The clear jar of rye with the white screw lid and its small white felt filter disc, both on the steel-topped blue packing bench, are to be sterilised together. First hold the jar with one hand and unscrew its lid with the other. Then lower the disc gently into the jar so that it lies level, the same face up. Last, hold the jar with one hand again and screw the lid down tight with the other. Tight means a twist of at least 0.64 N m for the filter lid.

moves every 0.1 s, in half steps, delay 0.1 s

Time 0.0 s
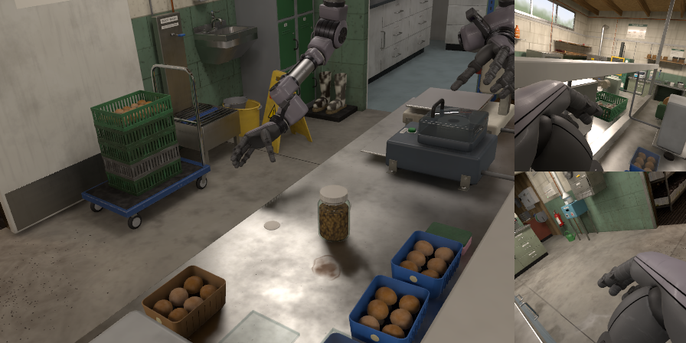C526 R488647572485553416402505520096t515488623i526605624m505606625r484606622l460602603e557576663 L605574485430562465479529593096t515512623i526395624m505394625r484394622l460398603e676574591

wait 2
R501500502 B501500500
R504500505 B503501499
R505500506 B505501499
R508500507 B506501499
R507500510 B507501498
R509500514500498500500 B509502498
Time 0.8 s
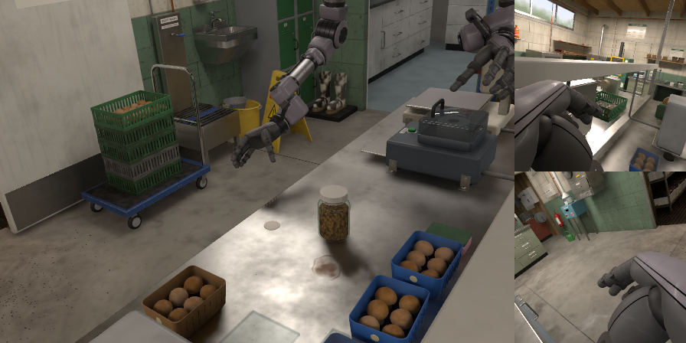C526 R488647572485553416402505521096t515488623i526605624m505606625r484606622l460602603e558576663 L604574483430562465479529593096t515512623i526395624m505394625r484394622l460398603e674574589

R511500513 B510502498
R511500514 B511502497
R513500518 B512502497
R514500520500498500500 B513503497
R513498518 B514503497
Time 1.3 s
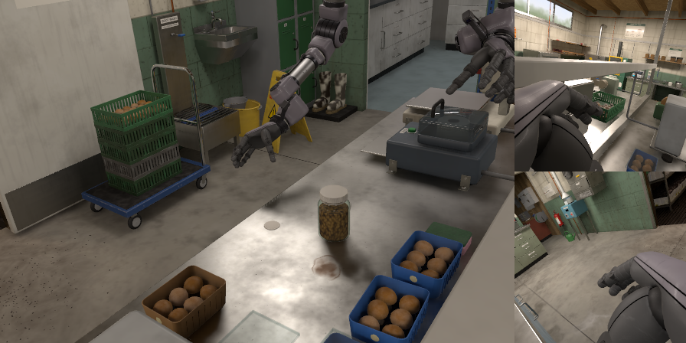C526 R488647572485553416402505521096t515488623i526605624m505606625r484606622l460602603e558575662 L600574478429562466480529593096t515512623i526395624m505394625r484394622l460398603e671574583

R515500521500498500500 B515503496
R515500521 B515503496
R518500522500498500500 B516503496
R519500524 B517503496
R516500523500498500500 B517503496
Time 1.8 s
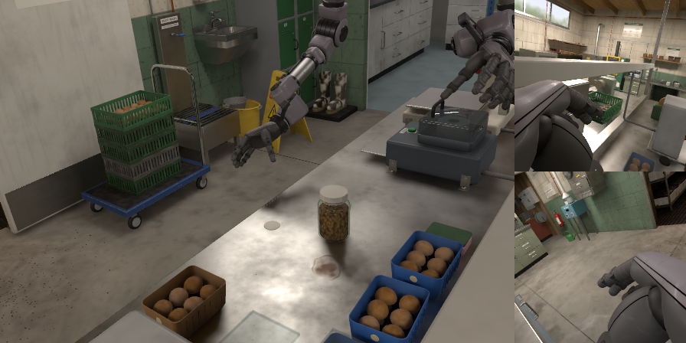C526 R488647572485553416402505520096t515488623i526605624m505606625r484606622l460602603e558574662 L594574471429562467481529594096t515512623i526395624m505394625r484394622l460398603e667574574

R518500522 B517503496
R519502524500498500500 B517503496
R518500522 B517504496
R517500523500498500500 B517504496
R518500522 B517503497
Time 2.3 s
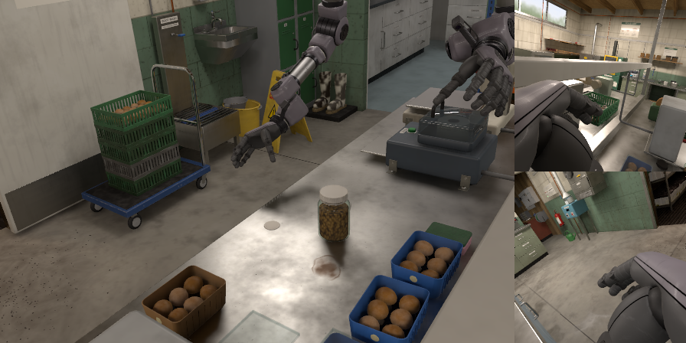C526 R488647572485553416402505520096t515488623i526605624m505606625r484606622l460602603e558573659 L588574463428562468483529594096t515512623i526395624m505394625r484394622l460398603e662574566

R517500523 B516503497
R517500523500498500500 B516503496
R518500520 B515503496
R515498519 B514503497
R512500518 B513502497
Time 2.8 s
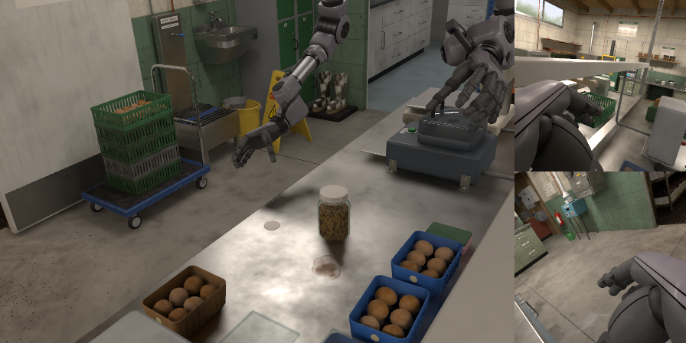C526 R488646571485553416402505520096t515488623i526605624m505606625r484606622l460602603e558571657 L582574456428562468484529594096t515512623i526395624m505394625r484394622l460398603e658574558

R514502517500498500500 B512502497
R510500515 B511502497
R510500513 B509502498
R511500512 B508502498
R508498509 B507501498
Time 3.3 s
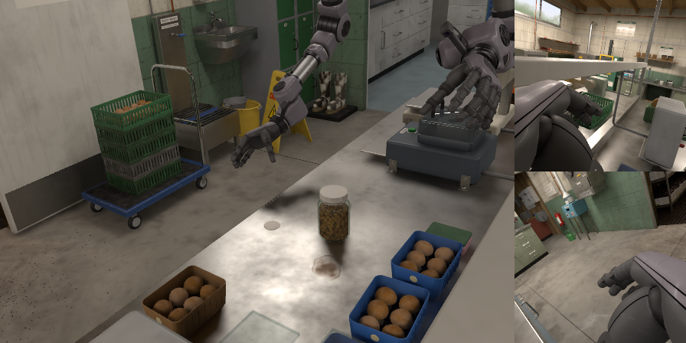C526 R488647571486553416402505520096t515488623i526605624m505606625r484606622l460602603e559569655 L578574451428562469485529594096t515512623i526395624m505394625r484394622l460398603e654574552

R506500506 B506501499
R503500505 B504501499
R503500505 B502501500
hold
hold
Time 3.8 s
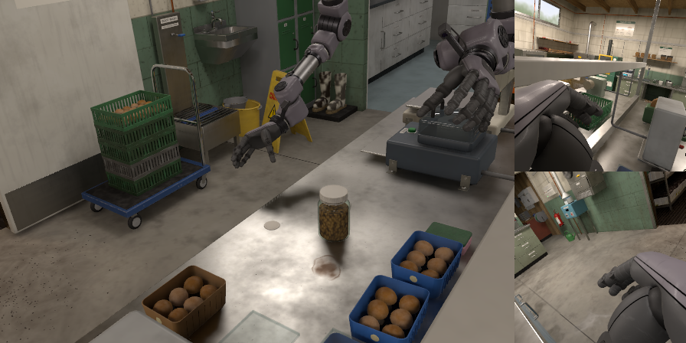C526 R488647571485553416402505520096t515488623i526605624m505606625r484606622l460602603e559569655 L576574449427562469485529594096t515512623i526395624m505394625r484394622l460398603e653574551

hold
R500504500 L500504500
R500514500e500514500 L500514500e500514500
R500532500e500532500 L500532500e500532500
R500546500e502544499 L500546500e500544500
R500550500e502546496 L500548500e501544502
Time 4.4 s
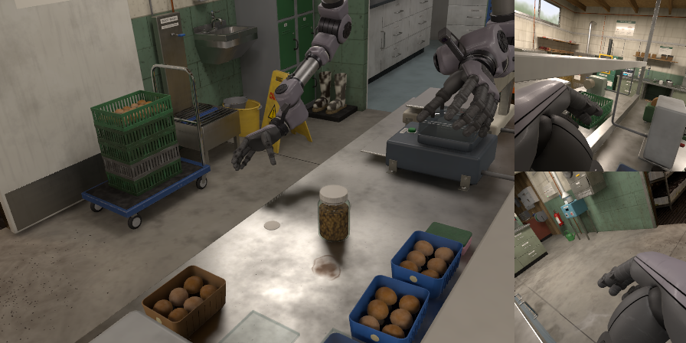C526 R488651571485553416402505520096t515488623i526605624m505606625r484606622l460602603e559574654 L576579449428562469485529594096t515512623i526395624m505394625r484394622l460398603e653580551

R500544500e502544499 L500544500e500542500
R501534502e498538508 L500532500e499542498
L500516500
hold
R499498498
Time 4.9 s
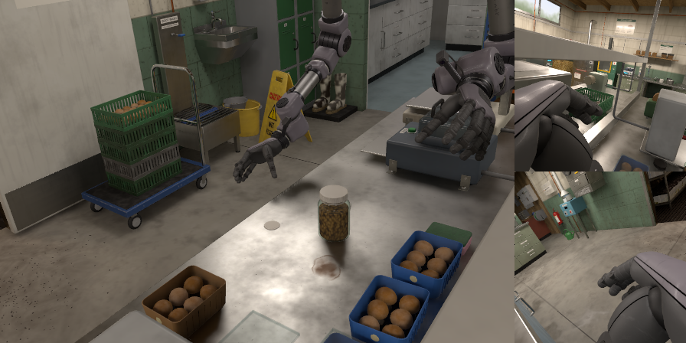C526 R488660572485553416402505520096t515488623i526605624m505606625r484606622l460602603e559582655 L576587449427562469485529594096t515512623i526395624m505394625r484394622l460398603e653587551

hold
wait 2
Lr500502500
Lr502520501l502508504
Lr504552487l508536505
Lr505561457l512560485
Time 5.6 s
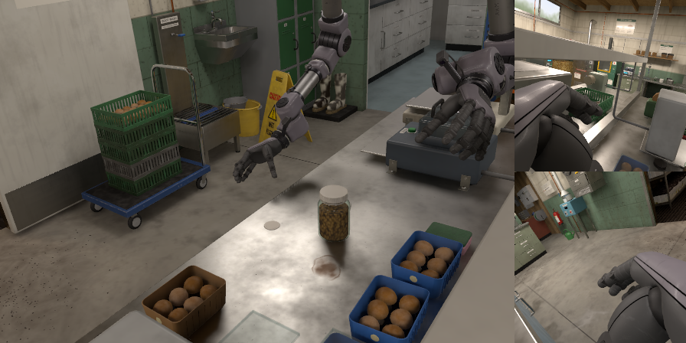C526 R488660571485553416402505520096t515488623i526605624m505606625r484606622l460602603e559582655 L576587449427562469485529594096t515512623i526395624m505394625r485407623l461403606e653587551

Lr503540447l510552457
Lr500513461l505526455
hold
Lr500500495l500499491
R500500500500502500500 L498502501497502499500l500499496
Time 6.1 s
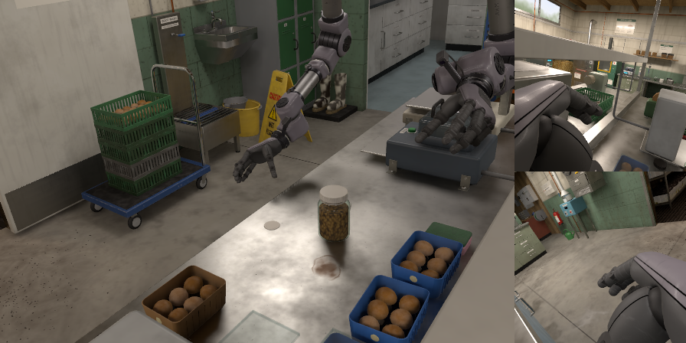C526 R488660571485553416402505520096t515488623i526605624m505606625r484606622l460602603e559582655 L576587449428562469485529594096t515512623i526395624m505394625r489460567l473463563e653587551

R502500495505512504500 L497510506490508499500
R504498491508524509500 L494522515479518496500
R510488490509534520500 L493536525466530492500
R510472494509538527500 L494546533455538493500
R505452497501528534500 L500548541450542496500
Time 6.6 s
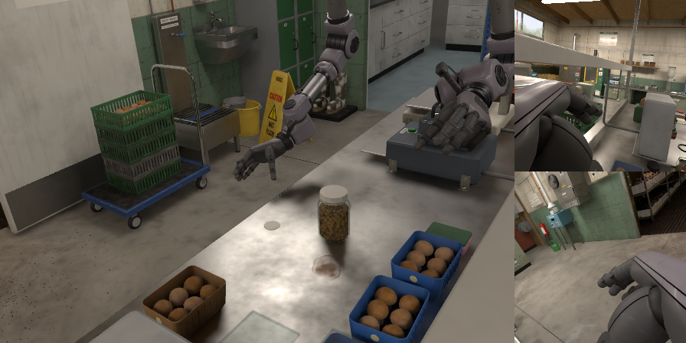C526 R488658570465555424408494538096t515488623i526605624m505606625r484606622l460602603e571583644 L575592453425559470501547588096t515512623i526395624m505394625r489460566l473463560e660585554

R499440498493512536500 L507546544449546499500
R495436491488492536500 L509542541451548502500
R497438479485476531500 L507538537455550502500
R498442464487464526500 L495528528459552500500
R504446454488456520500 L483522523463556496500
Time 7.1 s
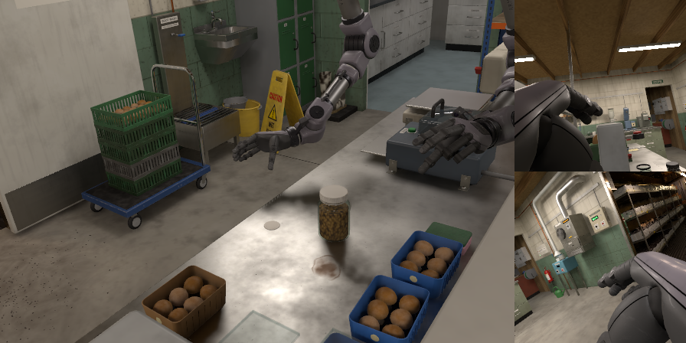C526 R488642567454536419412471537096t515488623i526605624m505606625r484606622l460602603e579582637 L575603463414547480531579553096t515512623i526395624m505394625r489460566l473463560e668582546

R511458443492450514500 L465516520466558489500
R520464434493446508500 L449518524467560482500
R525472426498444505500 L438524528468556477500
R531480421504442502500 L435528535469554474500
R539490418506442499500 L434534542470552471500
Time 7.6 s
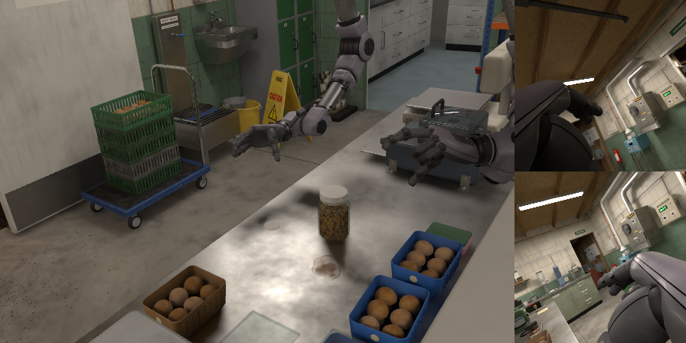C526 R494632550493530405407463496096t515488623i526605624m505606625r484606622l460602603e571585636 L564609471418557507557582505096t515512623i526395624m505394625r489460566l473463560e657585529

R546500414510440497500 L434538546467550470500
R555510414516438496500 L437542552466550469500
R557518417521438493500 L443544553466552469500
R560528427526440492500 L450546554466552469500
R557534438530442492500 L455544551466550469500
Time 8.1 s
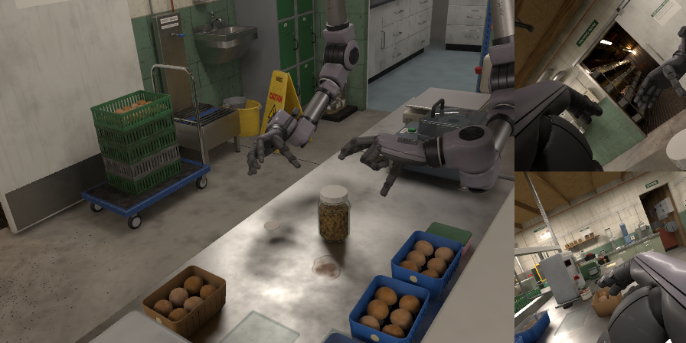C526 R509634528542540419422471445096t515488623i526605624m505606625r484606622l460602603e557589628 L550621485442580518567559454096t515512623i526395624m505394625r489460566l473463560e639587521

R552540450536444491500 L460540550468552468500
R545542461538450490500 L465536547468552468500
R528534477533462493500 L471528542471552468500
R516524488523474496500 L477524541471552468500
R505512497512488498500 L482514538472552467500
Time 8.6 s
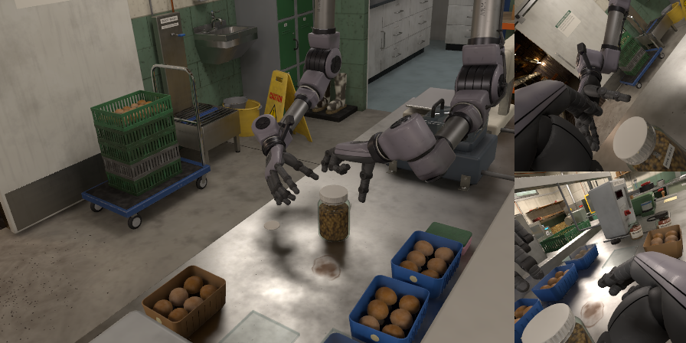C526 R522644519573553457451497413096t515488623i526605624m505606625r484606622l460602603e543590617 L542631498475596512547523415096t515512623i526395624m505394625r489460566l473463560e619586521

L486504536477550467500
L489496525483540473500
L493494516489528481500
L498494505494514490500
hold
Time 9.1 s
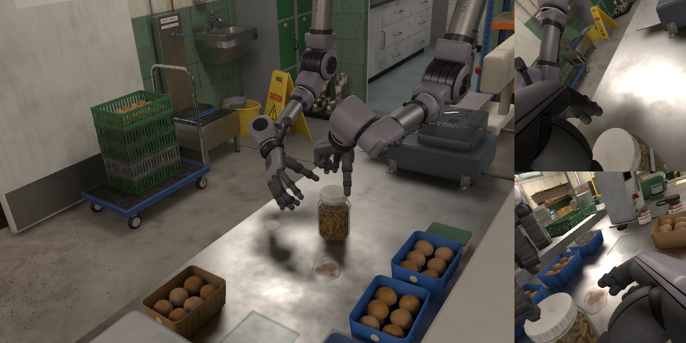C526 R523645518575554461454500411096t515488623i526605624m505606625r484606622l460602603e542590616 L541632504499600500516501401096t515512623i526395624m505394625r489460566l473463560e604583525

hold
hold
R509514492 L494508506500506500500t500498501i500501501m500502500
R520530482500502500500 L493518511500514500500t500495501i500505501m500505500
R534546471500504500500 L490528515500524500500t500496501m500505500
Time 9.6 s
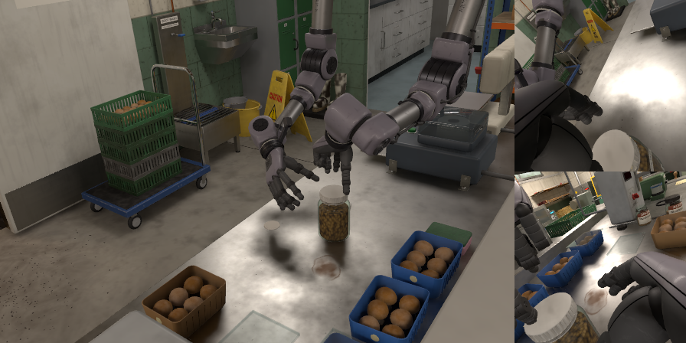C526 R524647518575554461454500411096t515488623i526605624m505606625r484606622l460602603e543590614 L540633505500600500513500401096t515511623i526396625m505395625r489460566l473463560e603583525

R545556465501506502500 L488534516500528500500t500495501i500503500m500505500
R556556461 L493534511500520500500t500495500i500499499m500505500
R562550463 L496530505500510500500i500497498m500504500
R552536470 L500524500m500503500
R533524481 L500516500
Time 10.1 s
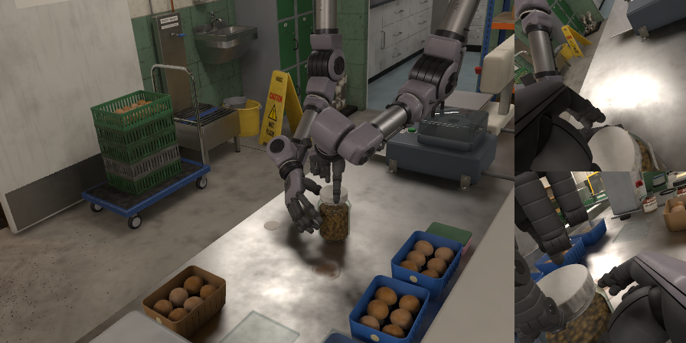C526 R537660508573554459451500413096t515488623i526605624m505606625r484606622l460602603e547589602 L538641508500600500497500400085t515503624i525405627m505403625r489460566l473463560e598581525

R514512492
R505504497 Lt500494501i501494498m500503500
Lt499500500i501493498m500500501
Lt500501500i500496498m500499500
Rt500502501i500498501m500498500r500498500l500499501 Lt500501500i500499499m500501500
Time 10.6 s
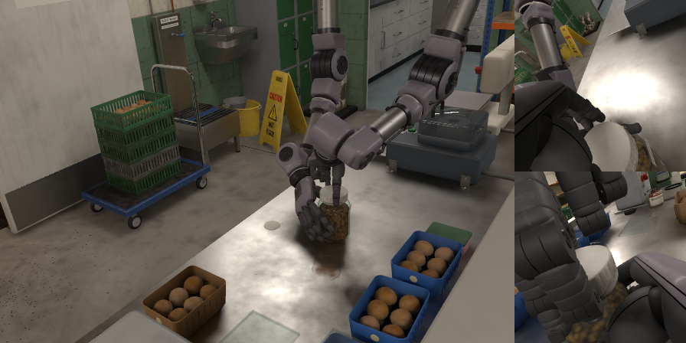C526 R540662507573555459451500413096t515488623i526606624m505606625r484606622l460602603e548588600 L538643508500600500497500400083t515501624i525402627m505404626r489460566l473463560e598581525

Rt500505501i500495501m500495500r500495500l501496502 Lt500496500i500504499m500505500
Rt500508501i499492501m500492500r501492500l501494503 Lt500492500i500503498m500508500
Rt500509501i499491500m500490500r501490500l501493503 Lt500490500i500503498m500510500
Rt500510500i499491500m500489500r501490500l501494503 Lt500489500i500504499m500511500
Rt500511500i499490500m500489500r501490500l501494502 Lt500489500i499507500m500511500
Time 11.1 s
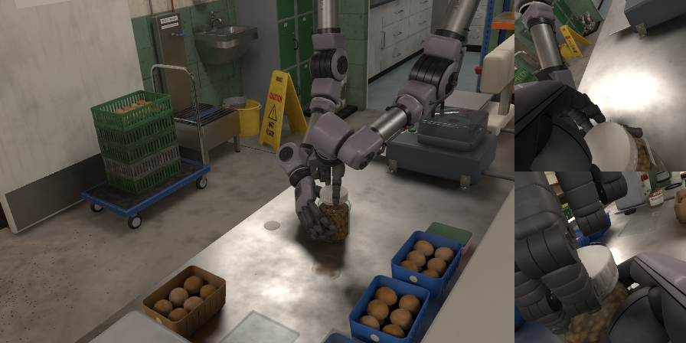C526 R540662507573555459451500413080t515499625i525594625m505594625r485594622l462594607e548588600 L538643508500600500497500400066t515492624i525409626m505414626r489460566l473463560e598581525

Rt500497500i499490500m500489500r501490500l501493502 Lt500501500i499510500m500498500
Ri499489500m500501500r501494500l502492502 Lt500502500i499510500
Rt500512500i500499500m500499500r500499500l501495501 Lt500492500i500502500m500506499
Rt501535497i500495500m500497499r500499500 Lt501473497i499509500m500515497r500500497l500500498
Rt502550491i499485499m500489498r500497500 Lt503458490i499517498m500522494
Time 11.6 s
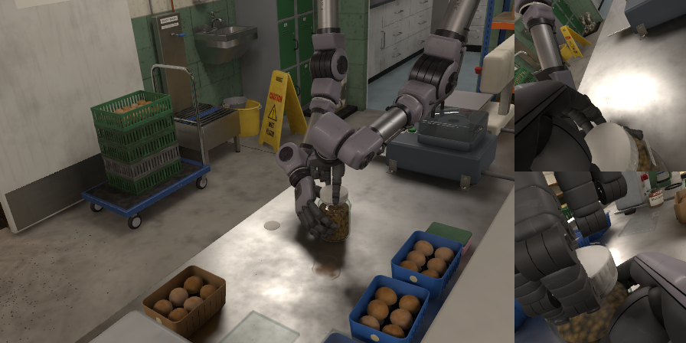C526 R540662507573555459451500413070t515504625i524587625m505591625r485590622l464585610e548588600 L538643508500600500497500400062t515491625i524415626m505415626r489460565l473463559e598581525

Rt503547490i498479498m500486498r500494500 Lt504455488i498521498m500523494r500500497l500500497
Rt503544490i498478498m500484498r500492500 L503500501500498500500t504455487i498522497m500525494r500500497
L503500501500490500500l500500498
Rm500485499 L503500501500482500500t505455487r500500497l500500498
Rt504544491 L501500502500474500500m500525493r500500497l500500498
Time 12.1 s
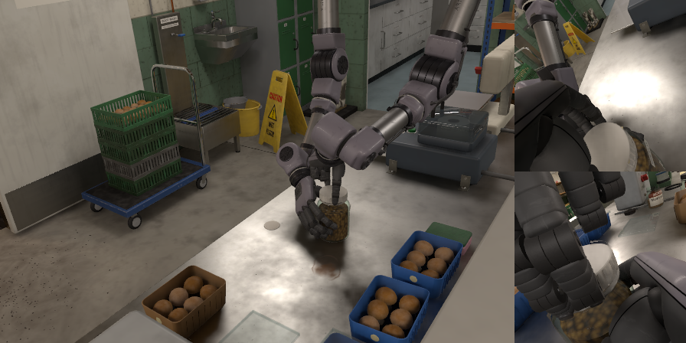C526 R540662507573555459451500413068t514506624i524586625m505591625r485591621l464584610e548588600 L538643507500600500503500400060t512489624i524415626m505415626r489460561l473463555e600582525

L501500502500468500500
L501500502500464500500t511455487r500499497l500499498
L500500500500460500500
Rt507544491 L497500499501454502500t517457488i498520497l500499498
Rt509544491r500492500l500497500 L497500499501448502500t518458490i498519498m500525494r500499499
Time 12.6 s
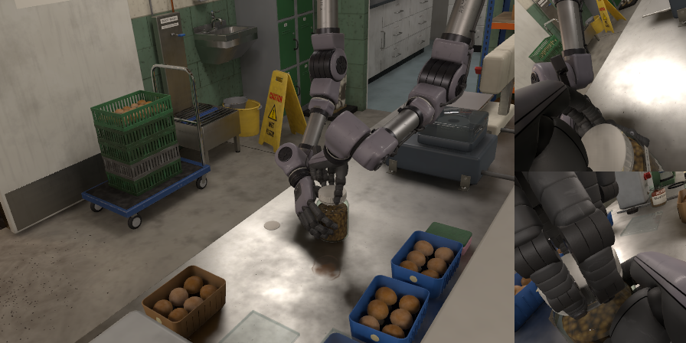C526 R540662506574555461453501412066t512507624i524585625m505590625r485591622l464585609e547588599 L539643508500600500534500406059t505489624i524416625m505414625r488459557l473462553e606585528

L499500498498440501500t519460490r500498499l500499499
Ri499483499r500492500l500496501 L501500497497428499500t520460490i498518498l500499499
Rr500492500l500498501 L502500496497412499500t521464492i498516498m499523495
L502500496499398498500i498517498m499523495l500499499
R497500502t506543491r500492500l500497500 L504502500500392500500t510457487i497523497m499525493
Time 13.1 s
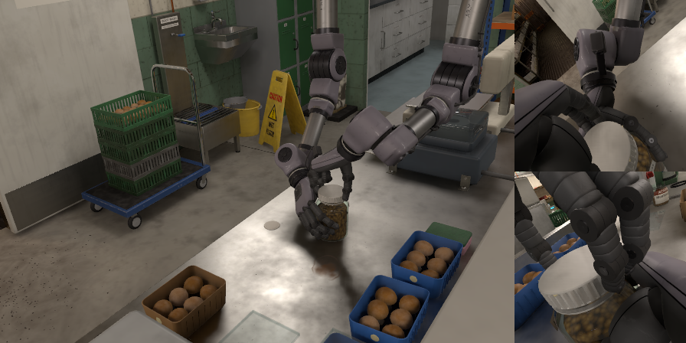C526 R541662507574555461453500412064t516507624i524583625m505588625r485590622l464585610e547588600 L538642508500600500584500446060t521489625i524413625m505415626r488457556l472460551e619589539

Rr500492500l499498500 L504500502500392500500t503456487i497525497
L504500502497410499500t500457487
Rm500489498r500492500l499500500 L504500502497428499500
L503500501499456498500t500457487
hold
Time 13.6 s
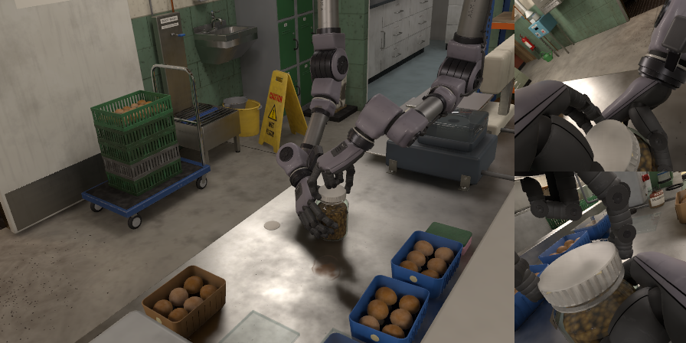C526 R540662507573555459451500413064t517507624i524583625m505588625r485589622l464584609e548588600 L538642508500600501599500515059t520488625i524414625m505416625r488457556l472460551e626589556

hold
hold
L503500501498504501500t501467492i498519498m500519496
L503500501499506498500t500488499i499506500m500507499
Rt503543491r500493500l499499500 L503500501499508498500t500501500i500499500m500499500
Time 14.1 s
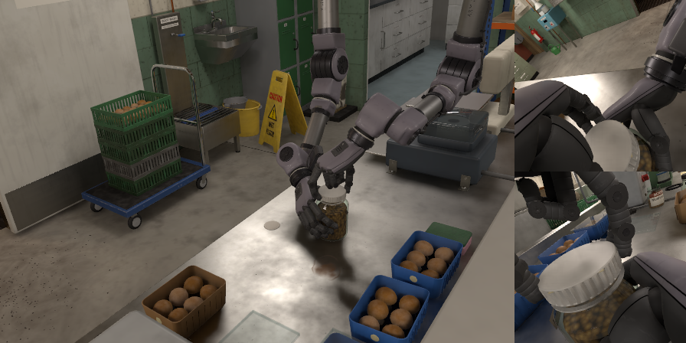C526 R540662507573555459451500413064t517507624i524583625m505588625r485589622l464584609e548588600 L538642508500600500599500515060t519489625i524413625m505415626r488457556l472460551e626589556

R497500499499500498500 L503502501499510498500
L503502501500520500500t500501500
L503500501500534500500i500501500m500501500
L503502501499566498500t500503500i500499500m500499500
L503502501501598497500t499506500i500495501m500495500r500501503l500501502
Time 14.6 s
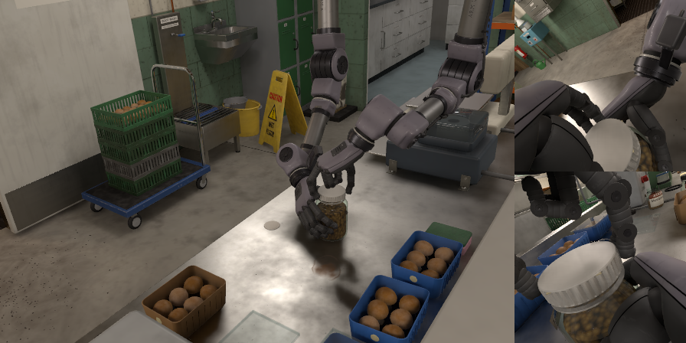C526 R540662507573555458451499413064t516507624i524583625m505588625r485589622l464584609e548588600 L538642508500600499599500488066t519491625i525409625m505411626r488457556l472460551e625590550

L502500499502614499500t497508499i501494500m500493499r500503506l500501504
L501500497502616499500t497504500r500503507l500501505
L499500498500616500500t497501500i500500499m500498500r500501506l500501505
L499498498500614500500i500503500m500502500r500500504l500501504
Rt502543491i499484499l499500500 L500498500502608499500t499499500m500503500r500500503l500501503
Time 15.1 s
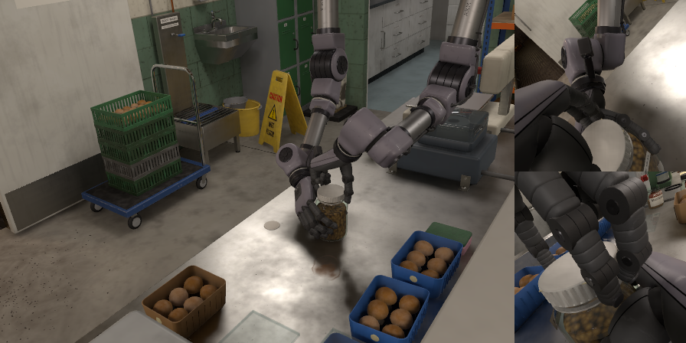C526 R540662507573554459451500413064t516507624i524583625m505588625r485589622l464584609e548588600 L538643508500600499542499409077t516497624i525405625m505405625r489460564l473462557e609586530

L500498500502598499500i500503500m500504500l500501502
L500498500502560499500i500503500m500503500
L500500500i500503500
hold
Lm500501500
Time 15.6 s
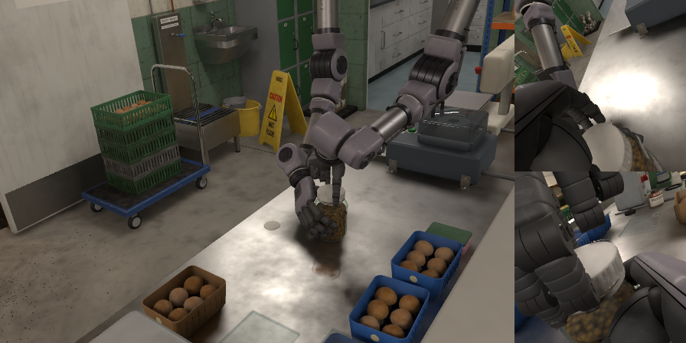C526 R540662507573554459451500413064t515507624i524583625m505588625r485590621l464585609e548588600 L538642508500600500497500400072t515496624i524410625m505409625r489460566l473463559e599581525

Lt500498500i500503500m500502500
Lt500495500i499506500m500505500
Lt500492500i499509500m500504500
Lt500490500i499506500m500499500
Lt500497500i500502500m500502500
Lt501482498i499510500m500511499r500500498l500500498
Lt502466493i499519498m500519497r500500497
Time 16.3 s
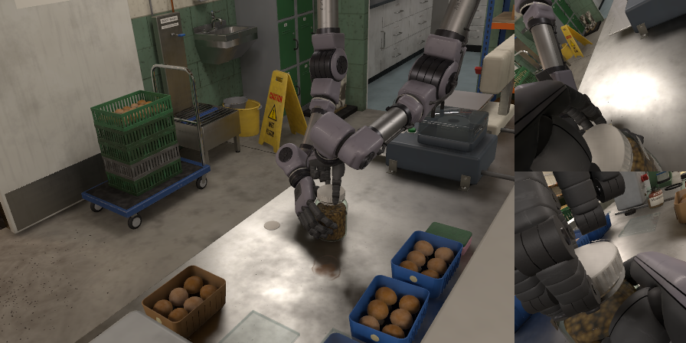C526 R540662507573554459451500413064t515507624i524583625m505588625r485590621l464585609e547588600 L538642508500600500497500400061t515489624i524415625m505412625r489460565l473463559e599581525

Lt503458489i498524497m500522496l500500497
L500500500500496500500r500500497
L500498500500472500500t504457487i498526495m500525494r500500497l500500498
L500500500500442500500i498526496l500500498
L499500498500412500500r500500497l500500498
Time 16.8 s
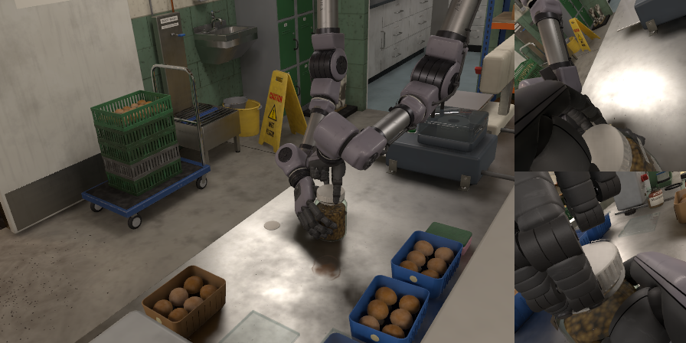C526 R540662507573554459451500413064t515507624i524583625m505588625r485590621l464585609e547588600 L538642508500600500517500402058t514487624i524416625m505413625r489460561l473463555e603583526

L499500498498396501500
L501500497498386501500r500499497l500499498
L501500497498384501500
L500500496498386501500
R500500504 L500500496497388499500r500499499l500499499
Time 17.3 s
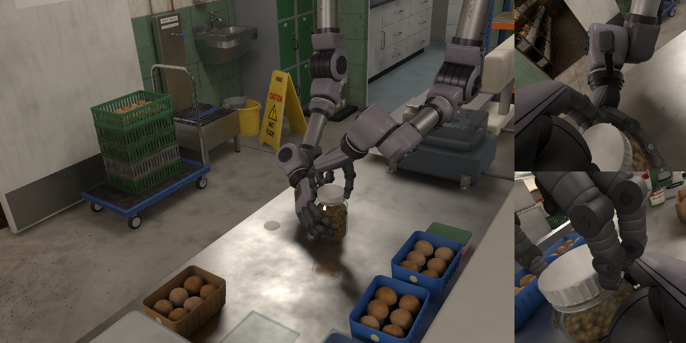C526 R540662506574554460452501413064t516508624i524584625m505588625r485589622l464585609e547588599 L538642508500600501591500459058t515487625i524416625m505412625r488459557l473462553e622590543

Ri500483499r500492500l499499501 L502500495497400499500
Ri500483499r500492500 L501500493496420500500
Ri500483499r500492500l500498500 L501500493496452500500r500499499l500499499
Ri500483499r500492500l500499500
Ri500483499r500492500l500499500 L503502494
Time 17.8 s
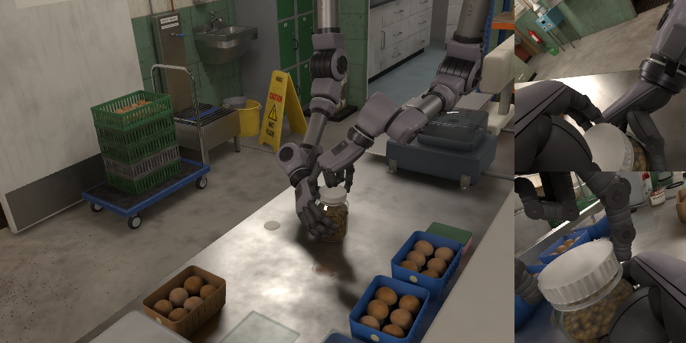C526 R540662506573555460451501413064t516508624i524584625m505588625r485589621l464584609e548588599 L538642508499600501599501516058t517487625i524416625m505413625r488457556l472460551e626589557

Ri500483499r500492500 L503502494
Ri500483499r500492500l500498500 Lt501467492i498520497m500519496
Ri500483499r500492500 L503502494499502498500t500488499i499507500m500507500
Rt501543491i500483499r500492500l500499500 L503502494499506498500t500501500i500499500m500499500
Ri500483499r500492500l500501500 L502502495497508499500
Ri500483499r500492500 L502502496497510499500t499500500
